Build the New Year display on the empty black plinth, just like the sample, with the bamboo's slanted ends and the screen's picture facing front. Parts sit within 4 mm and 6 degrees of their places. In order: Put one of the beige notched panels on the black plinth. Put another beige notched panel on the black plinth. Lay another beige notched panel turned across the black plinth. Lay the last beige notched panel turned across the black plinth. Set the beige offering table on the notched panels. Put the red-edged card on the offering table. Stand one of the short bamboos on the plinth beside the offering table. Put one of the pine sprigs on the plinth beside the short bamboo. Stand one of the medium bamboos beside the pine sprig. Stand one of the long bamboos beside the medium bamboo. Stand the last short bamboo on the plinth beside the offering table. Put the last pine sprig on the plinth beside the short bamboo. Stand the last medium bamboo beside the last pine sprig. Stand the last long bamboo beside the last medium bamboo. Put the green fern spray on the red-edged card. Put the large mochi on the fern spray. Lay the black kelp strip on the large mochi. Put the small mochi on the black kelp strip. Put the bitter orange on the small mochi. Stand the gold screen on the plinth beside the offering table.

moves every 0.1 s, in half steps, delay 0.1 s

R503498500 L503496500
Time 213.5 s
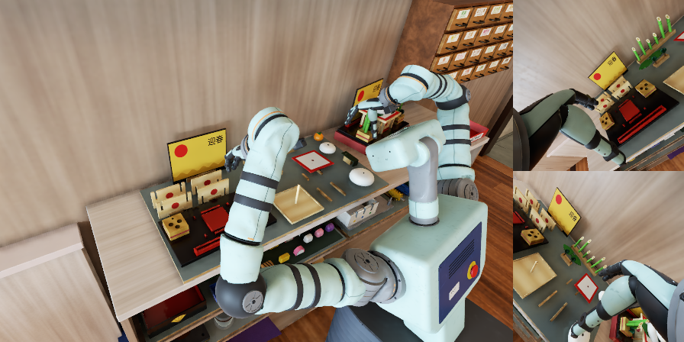C538 R586617456500600500438500578081t513490603i518589604m503590605e660598476 L499616391500600500562500422081t513510603i518411604m503410605e501627326

R504490498 L504488498e501494498
R506474495502500501500e510474490 L506474495502500501500e510472487
R509458492e519452482 L510456493e515452479
R509446492502500501500e517444480 L512442491e515440484
R507442498e513444482 L508438496502500501500e512440494
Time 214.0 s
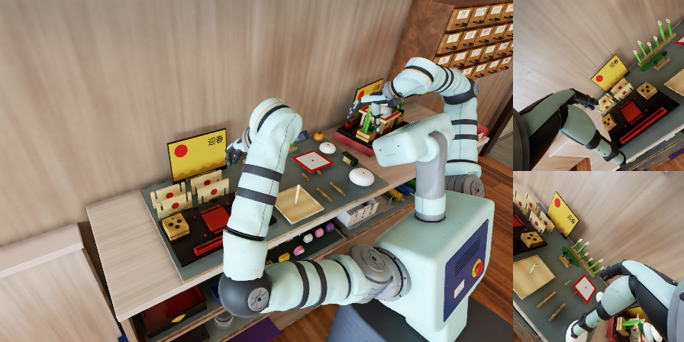C538 R587610455500600501438499578081t513490603i518589604m503590605e663592473 L500609390500600501562501422081t513510603i518411604m503410605e503621323

R502450501e511450486 L502448501e509444494
R499462504e508456489 L499460504e510450490
R499462504e509458492 L499462504e509452492
R502460501e507456490 L502460501500500500500e509452492
R502462501e507456490 L502462501e509452492
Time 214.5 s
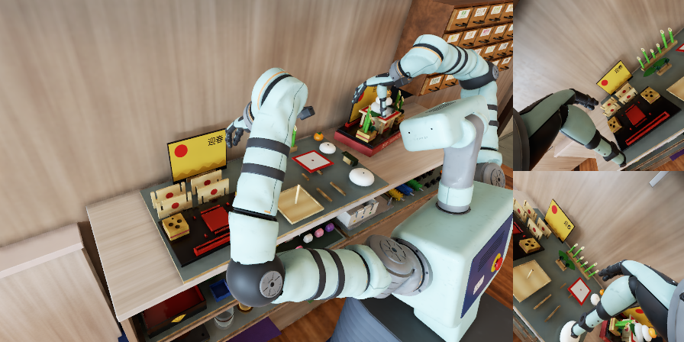C538 R587597455500600501438499578081t513490603i518589604m503590605e666577468 L500596390500600501562501422081t513510603i518411604m503410605e507606320

R500470503e506462495 L500468503e509456492
R499484504497500500500e503470500 L499482504498500499500e507464490
R498498506 L499496504
hold
L502498501
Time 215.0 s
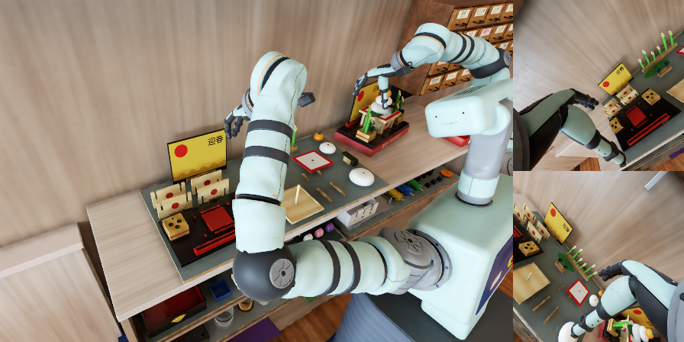C538 R586593456500600500438500578081t513490603i518589604m503590605e668568467 L500592391501600500562500422081t513510603i518411604m503410605e509596316

hold
hold
hold
hold
Li501500500m501500500
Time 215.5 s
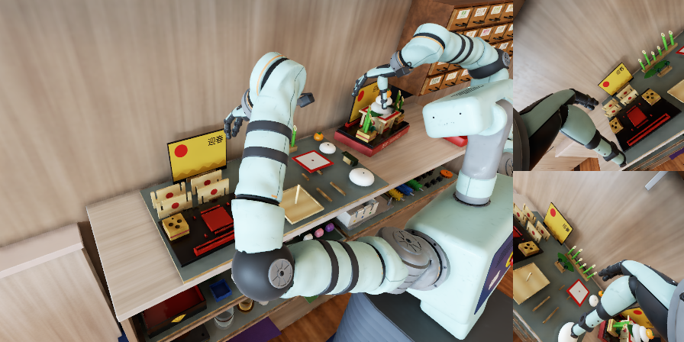C538 R586593456500600500438500578081t513490603i518589604m503590605e668568467 L500592391500600500562500422081t513510603i518411604m503410605e509596316

Li502500500
Lm502500500
hold
hold
hold
hold
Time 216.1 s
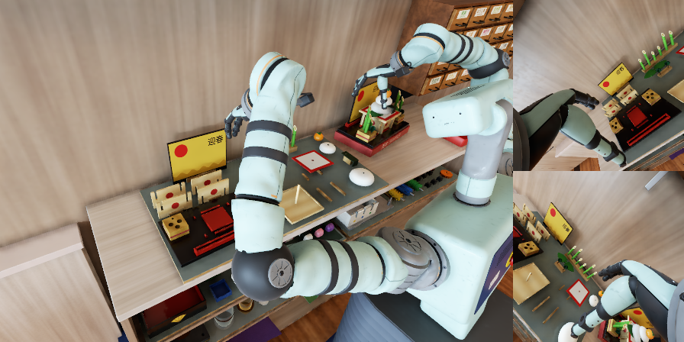C538 R586593456500600500438500578081t513490603i518589604m503590605e668568467 L499592391501600500562500422081t513510603i520411604m505410605e509596316

L490488503t500496501i500507501m500504500
L472488504t500491501i500513501m500510500
L448518506t500489501i500514501m500512500
L428550509t500487500i500512500m500512500
L416568510500500503500t500489500i500511500m500512500
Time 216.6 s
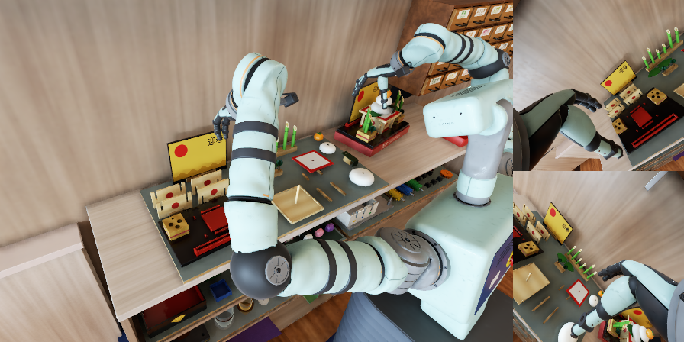C538 R586593456500600500438500578081t513490603i518589604m503590605e668568467 L490595392501600500562499422066t513501605i520424606m505421605e508597318

L408578509t500488500i500511500m500512500
L407582511t500487500i500511500m500512500
L410582510502500504500t500488500i500512500m500512500
L412584512t500490500i500506500m500512500
L413586510t500491500i500506500m500505500
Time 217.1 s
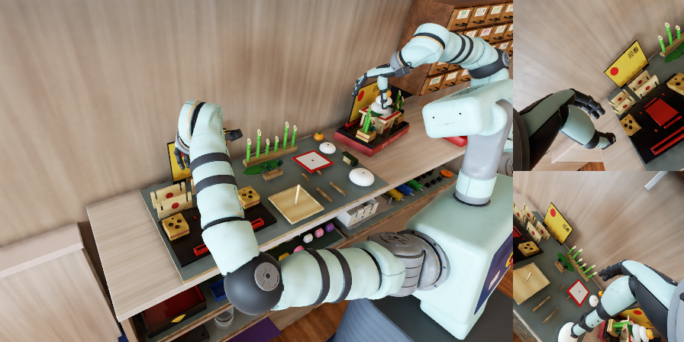C538 R586593456500600500438500578081t513490603i518589604m503590605e668568467 L465618396500600500562500422031t513484605i520441606m505438605e506605316

L421592509502498504500t500497500m500505500
L428600509t500496500
L441606506t500497499i500503499m500503499
L456608505t501490497i500506498m500506498
L478600503t500499500i501500500m500501500
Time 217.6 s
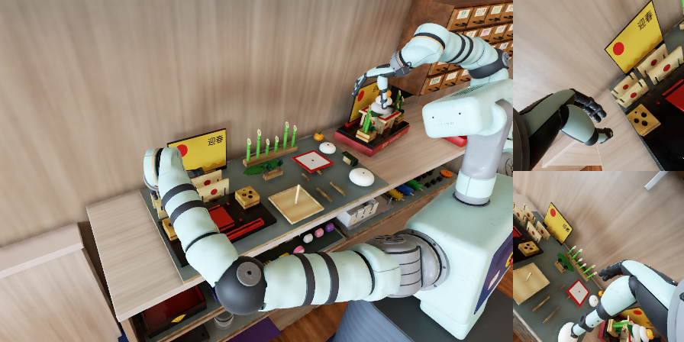C538 R586593456500600500438500578081t513490603i518589604m503590605e668568467 L444646398499600501562501422018t513476604i520446605m505445605e502615321

L494586501i500498501e497526500
L501562498i500497501
L503538500
L504520501m500499500
hold
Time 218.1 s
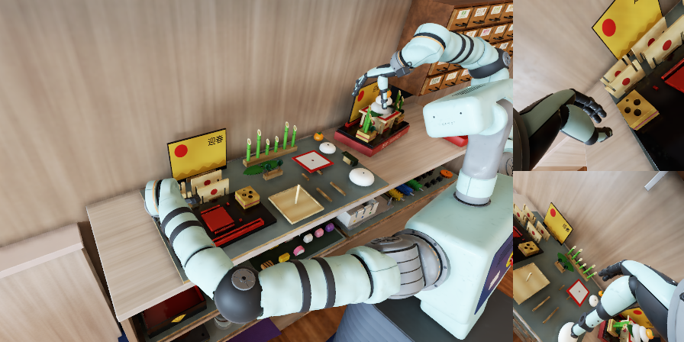C538 R586593456500600500438500578081t513490603i518589604m503590605e668568467 L442665399498600501563502422018t513476605i520446605m505446605e501622321

L503498500
hold
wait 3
L503494500
L506492499
L506492499
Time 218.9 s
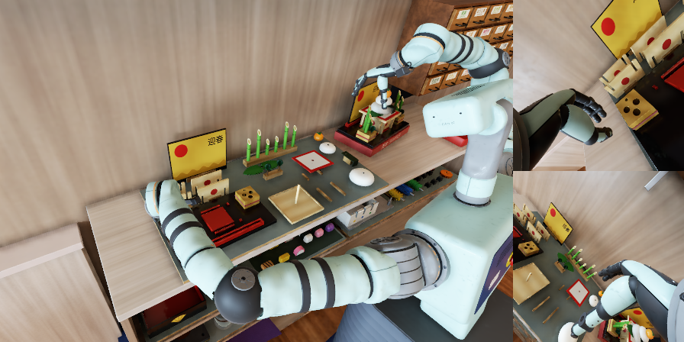C538 R586593456500600500438500578081t513490603i518589604m503590605e668568467 L442665399498600501563502422018t513476605i520446605m505445605e501622321

hold
hold
hold
B506499493
B518496478
B528493464
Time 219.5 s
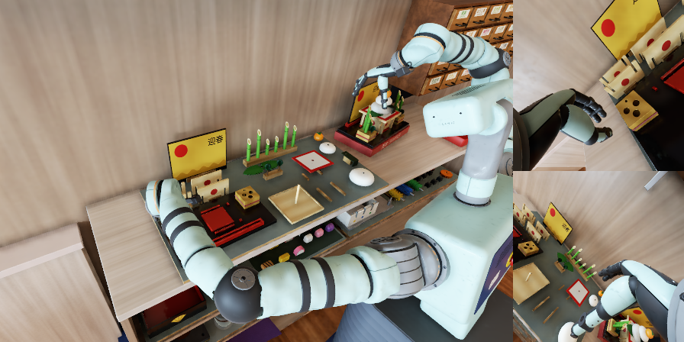C538 R587593456500600500438500579081t513490603i518589604m503590605e668568468 L442664401498600502562502422018t513476605i520446605m505445605e501622323

R499504519498500499500 B531492460
R502502511 B524494470
B511497486
hold
hold
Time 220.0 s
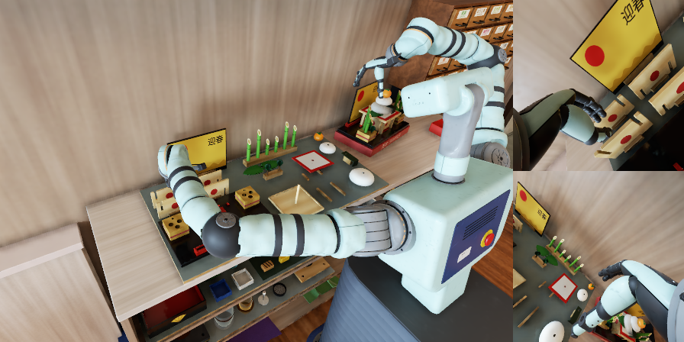C538 R592595478500600499447502585081t513490603i518589604m503590605e675568475 L442666437499600500553501415018t513476605i520445605m505445605e493622349

hold
hold
hold
hold
hold
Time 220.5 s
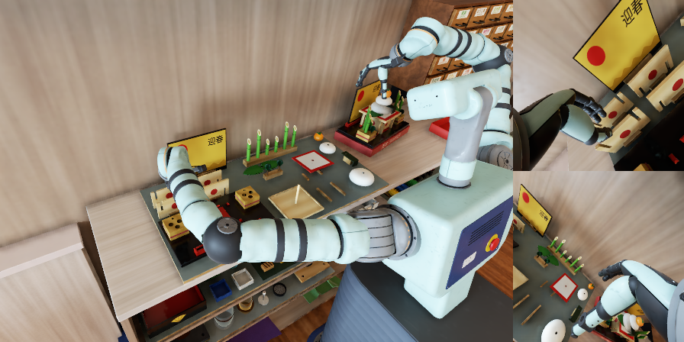C538 R592594475500600500447501585081t513490603i518589604m503590605e675568475 L443665434499600501553502415018t513476605i520445605m505445605e493622350

hold
hold
E503501
E521505
E550511
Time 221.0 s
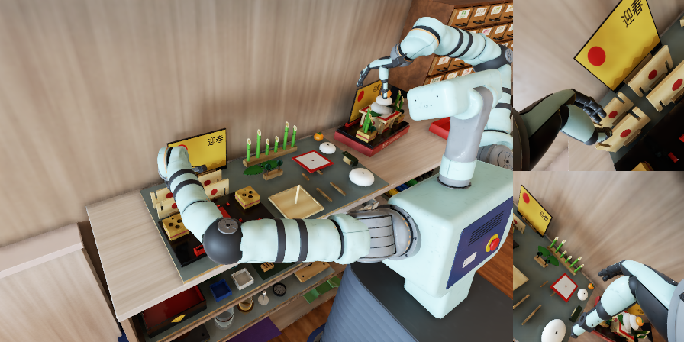C538 R593593473500600500447500585081t513490603i518589604m503590605e675568475 L443664434499600502553502415018t513476605i520445605m505445605e493622349

E577517
E588520
E577518
E549511
hold
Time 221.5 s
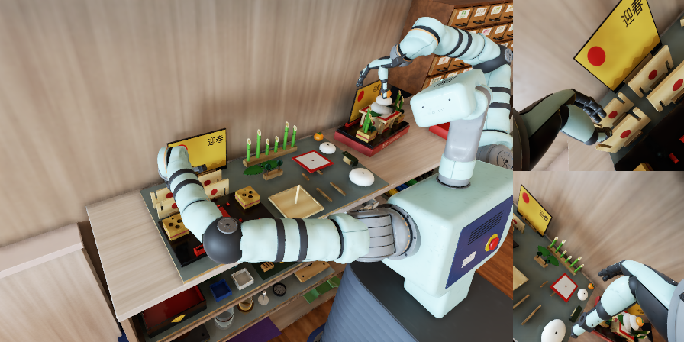C538 R593593474500600500447500585081t513490603i518589604m503590605e675568475 L443665434499600502553502415018t513476605i520445605m505445605e493622349

hold
hold
hold
hold
hold
L502478499
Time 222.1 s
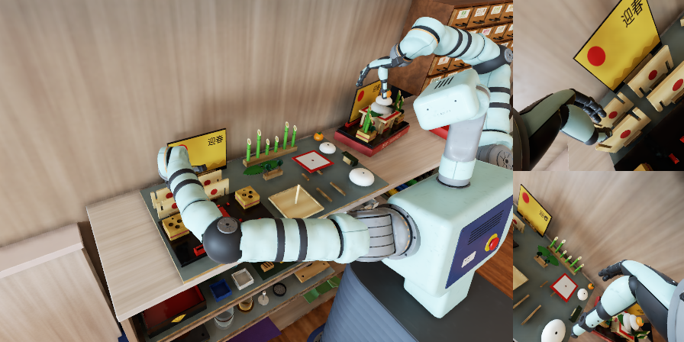C538 R593593474500600500447500585081t513490603i518589604m503590605e675568475 L443665434499600502553502415018t513476605i520445605m505445605e493622349

L502464499
L503488498
L503522498
L502536499
L502532499
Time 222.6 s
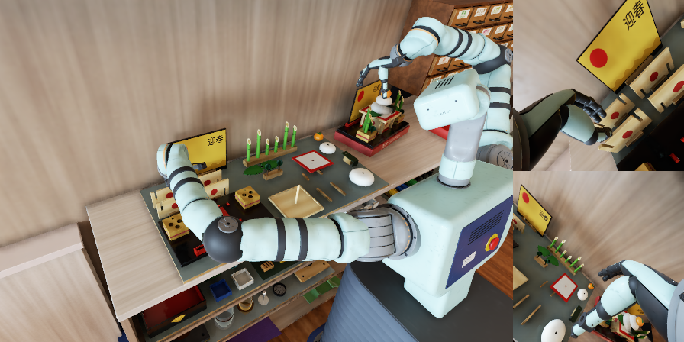C538 R593593474500600500447500585081t513490603i518589604m503590605e675568475 L443664434499600501553502415018t513476605i520445605m505445605e493622349

L503518501
L504504499
hold
hold
hold
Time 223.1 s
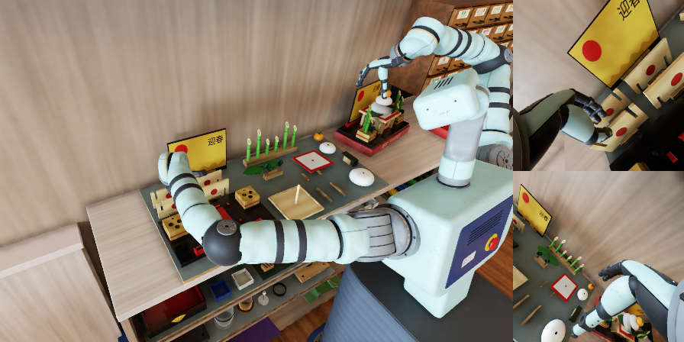C538 R593593474500600500447500585081t513490603i518589604m503590605e675568475 L443669434499600501553502415018t513476605i520445605m505445605e493624349

hold
L503508501502500499500
L503520501
L502526499
L502528499
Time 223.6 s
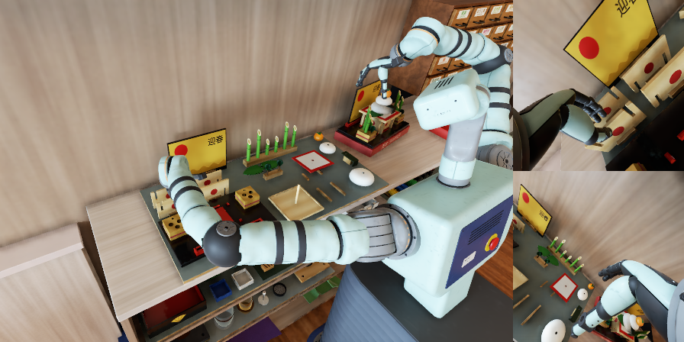C538 R593593474500600500447500585081t513490603i518589604m503590605e675568475 L443672434499600502553502415018t513476605i520445605m505445605e493625349

L503524501
L503514501
L502504499
L503498498
hold
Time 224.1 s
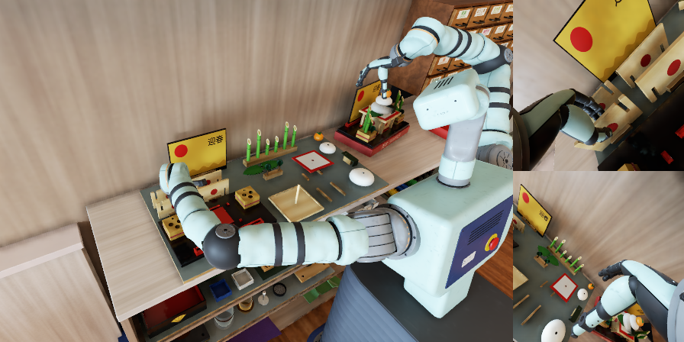C538 R593593474500600500447500585081t513490603i518589604m503590605e675568475 L443678434499600502553502415018t513476605i520445605m505445605e492627350

Lt500497500i500503500m500503500
Lt500495500i500505500m500505500
Lt500495500i500505500
L503496501t500495500i500506500m500505500
Lt500495500i500506500m500505500
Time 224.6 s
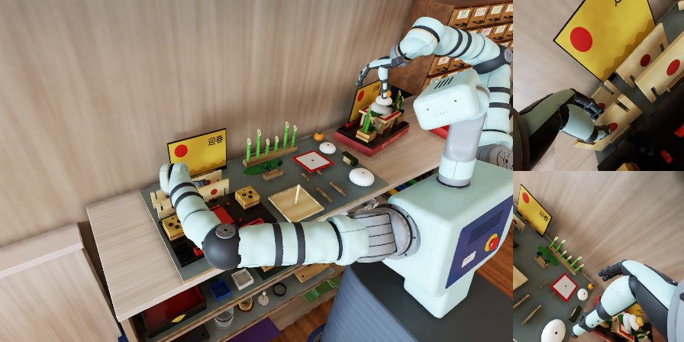C538 R593593474500600500447500585081t513490603i518589604m503590605e675568475 L443678434499600502553502415009t513472605i520450606m505450605e493627350

Lt500495500i500506500m500505500
Lt500495500i500506500m500505500
Lt500498499i500502499m500501499
Lt500493497i499504498m500502498
Lt501489496i498504498m499503498
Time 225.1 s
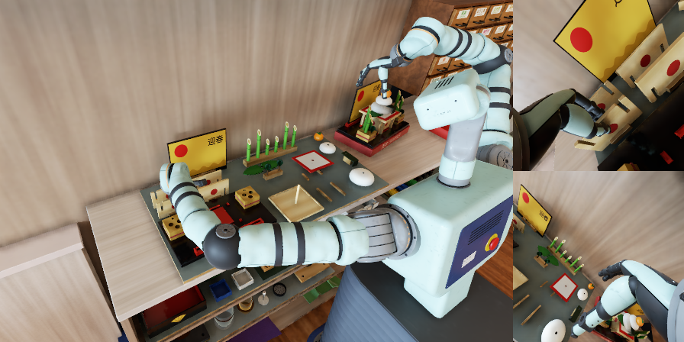C538 R593593474500600500447500585081t513490603i518589604m503590605e675568475 L443678434499600502553502415003t513470605i521455606m506454606e492627350

hold
L502488499t501491497i499505498
L503478498m500504498
L503476498
L503478501
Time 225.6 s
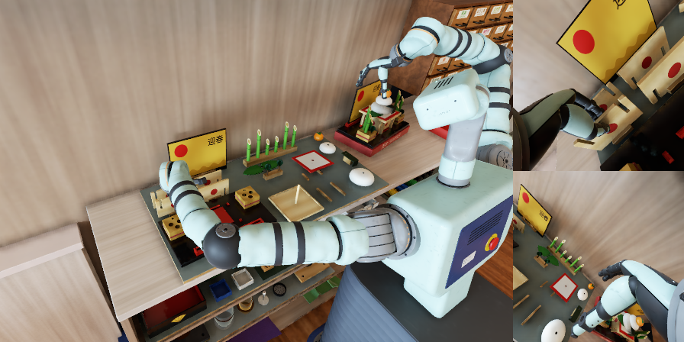C538 R593593474500600500447500585081t513490603i518589604m503590605e675568475 L443675434499600502553502415002t513469604i521454606m505454605e493627350

L503484501
hold
hold
hold
L504474499
L506450498
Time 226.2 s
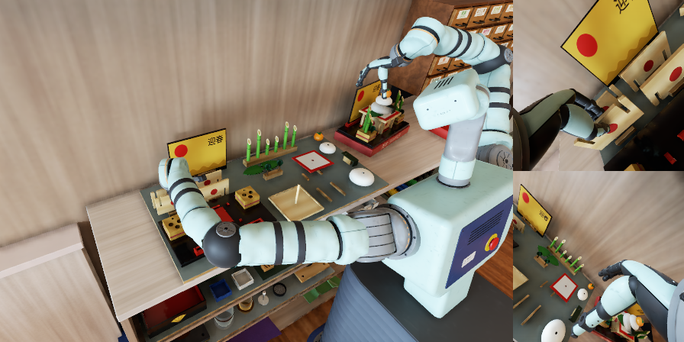C538 R593593474500600500447500585081t513490603i518589604m503590605e675568475 L443673434499600502553502415002t513469604i521455605m505454605e493626350

L516432499500498500500
L532422500
L556436500500496500500
L578462500500494500500
L598492498500494500500
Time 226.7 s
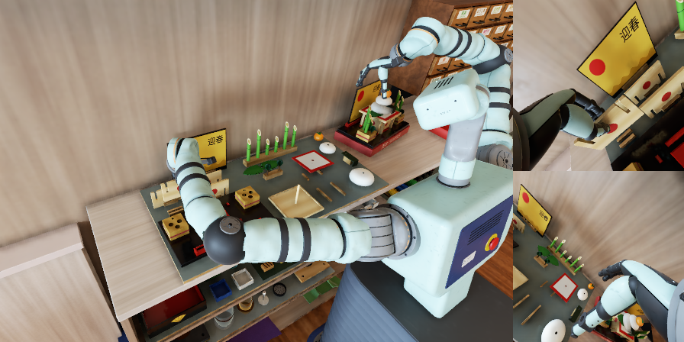C538 R593593474500600500447500585081t513490603i518589604m503590605e675568475 L452657434499600502555502417002t513469604i521455605m505454605e494618346

L608520498500494500500
L585546500500496500500
L553560500499498498500
L529556500
L512538499
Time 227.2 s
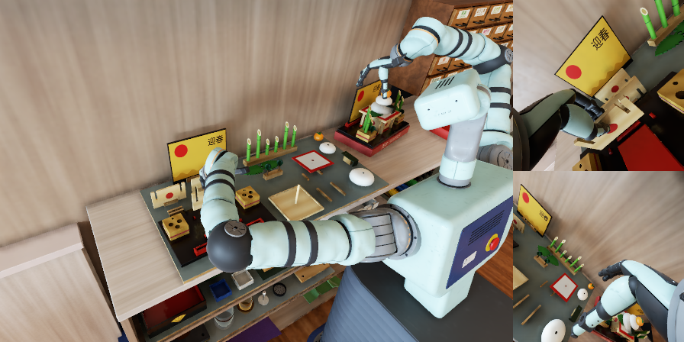C538 R593593474500600500447500585081t513490603i518589604m503590605e675568475 L472667433498600502559503419002t513469604i521455605m505454605e496614340

L504518499
hold
L504498499
hold
L502498499
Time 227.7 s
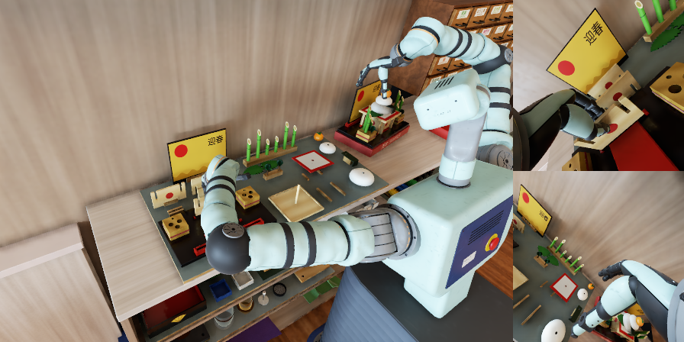C538 R593593474500600500447500585081t513490603i518589604m503590605e675568475 L473671433498600502559502419002t513469604i521455605m505454605e495616340

hold
hold
hold
L503496501501498502500
L501496502501496502500t502491497i498505498
L500496500
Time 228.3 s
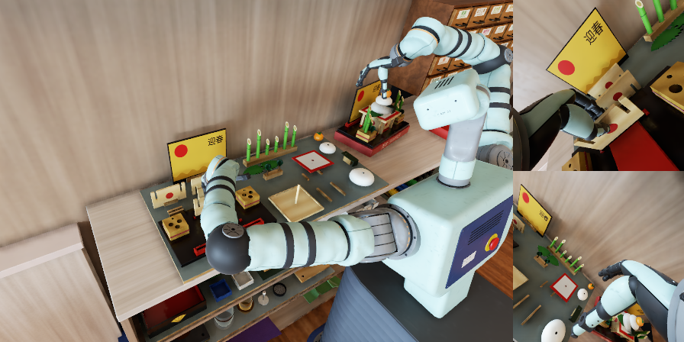C538 R593593474500600500447500585081t513490603i518589604m503590605e675568475 L473672433498600502559503419002t513469604i521455605m505454605e495616340

L500496500
L502498499
L502500499
L503502501
L504504499
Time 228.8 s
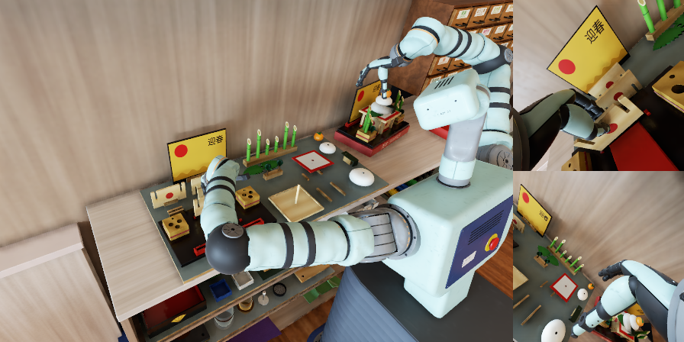C538 R593593474500600500447500585081t513490603i518589604m503590605e675568475 L472672433498600502560503420002t513469604i520455605m505454605e495617340

L503506498501500502500
L503504498
L503502498
hold
L504498499
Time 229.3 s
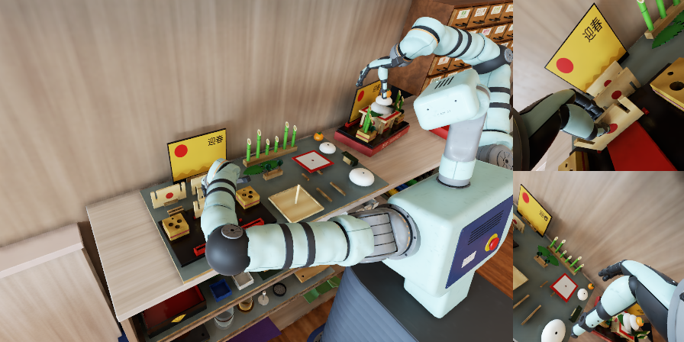C538 R593593474500600500447500585081t513490603i518589604m503590605e675568475 L472674433497600503560504420002t513469604i520455605m505454605e495618340

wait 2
L502496499t501493498i499504499m500503499
Lt500498500i500501500m500501500
Lt500501500i500499500m500499500
Lt500501500i500499500m500499500
Lt500502500i500498500m500498500
Lt500502500i500497500m500497500
Lt500506500i500493500m500494500
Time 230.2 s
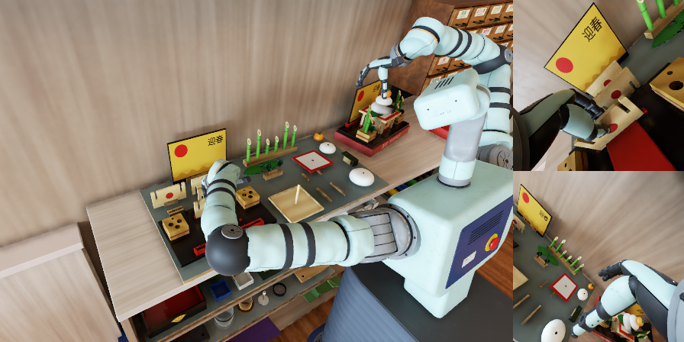C538 R593593474500600500447500585081t513490603i518589604m503590605e675568475 L473674433497600503560504420006t513470605i520453606m506452605e495618340

Li500493500m500494500
hold
hold
hold
hold
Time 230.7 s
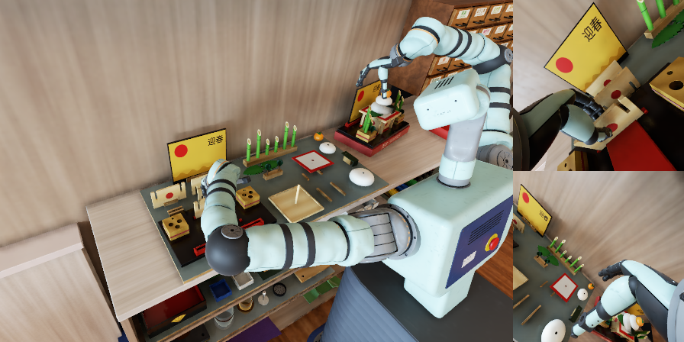C538 R593593474500600500447500585081t513490603i518589604m503590605e675568475 L473674433497600503560504420018t512476605i520445606m506446605e495618340

L502494499
L503478501
L503458501
L500446500
L494440502
L474444508500502500500
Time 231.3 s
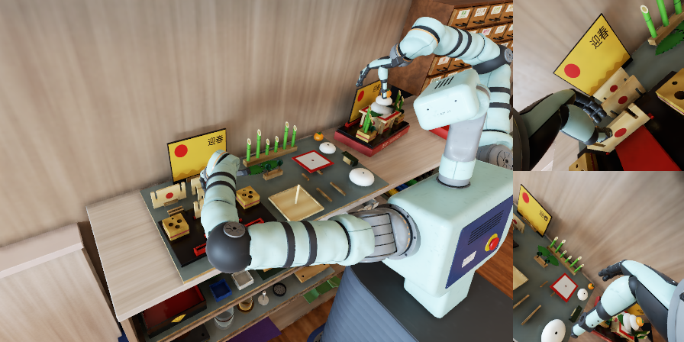C538 R593593474500600500447500585081t513490603i518589604m503590605e675568475 L472666434497600503560504420018t512476605i520445606m506445605e496615340

L451454514
L424468523500504500500
L401482529500508500500e481530564
L393498532500508500500e483538577
L397512530498506501500
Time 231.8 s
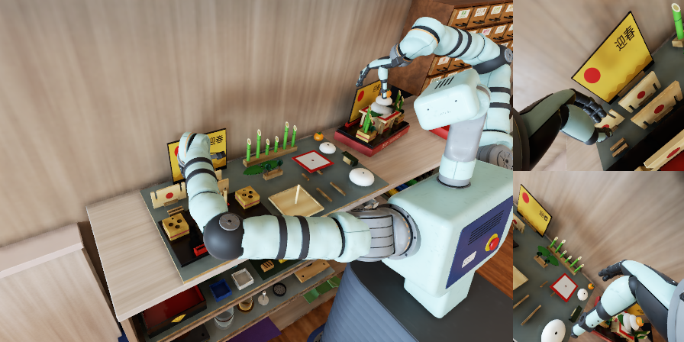C538 R593593474500600500447500585081t513490603i518589604m503590605e675568475 L452657440499600502556502417018t512476605i520445606m506445605e493618349

L419532524499504503500
L446544517499502503500
L473540507
L493530500
L499516498502500503500
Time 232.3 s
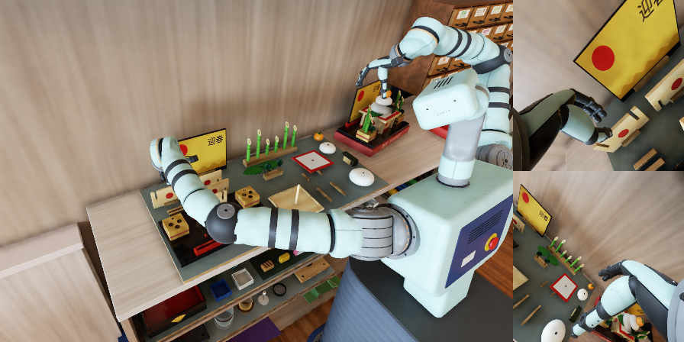C538 R593593474500600500447500585081t513490603i518589604m503590605e675568475 L436667445500600501553501415018t512476605i520445606m506445605e492628366

L502504499
hold
hold
hold
hold
L504508499498500501500
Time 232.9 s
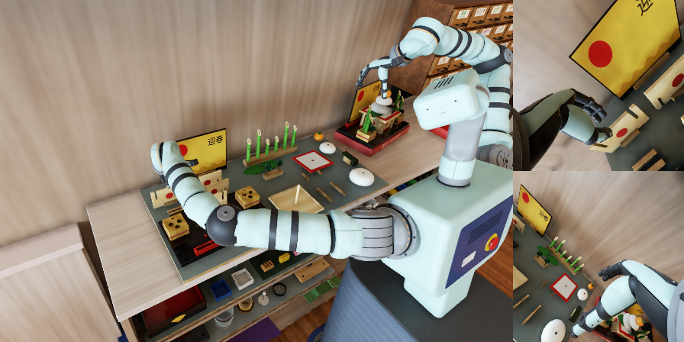C538 R593593474500600500447500585081t513490603i518589604m503590605e675568475 L435669446499600502553502415018t512476605i520445606m506445605e492630366

L504520499
L503528501
L503530501
L504524499
L503516498
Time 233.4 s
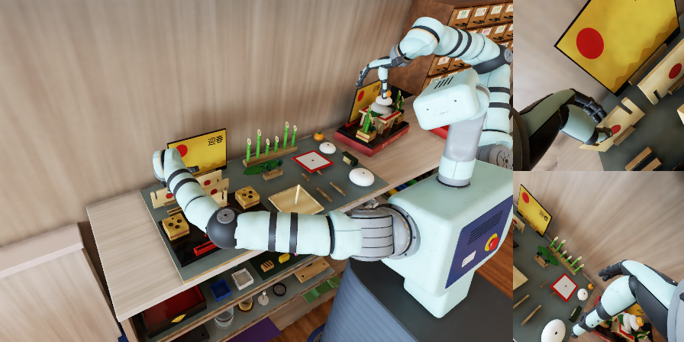C538 R593593474500600500447500585081t513490603i518589604m503590605e675568475 L435676446499600501553502415018t512476605i520445606m506445605e492632366

hold
L503498501
Lt500496500i500505500m500503500
Lt500493500i500507500m500505500
Lm500506500
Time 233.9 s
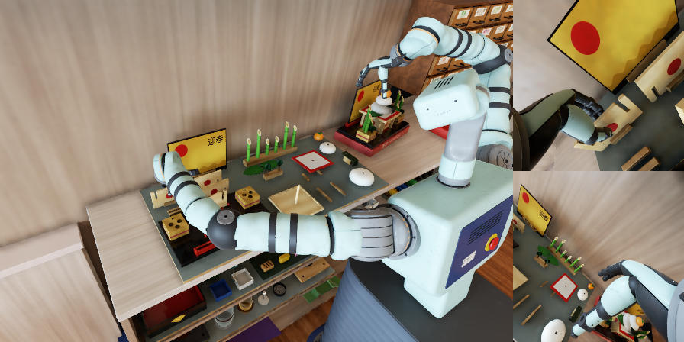C538 R593593474500600500447500585081t513490603i518589604m503590605e675568475 L435678446499600501553502415016t513475605i520447606m506447605e492634367

Lt500494500i500507500m500506500
Lt500494500i500507500m500506500
Lt500494499i500506499m500506499
Lt500497499i499504499m500502499
L503496498t501493497i499505498m499502498
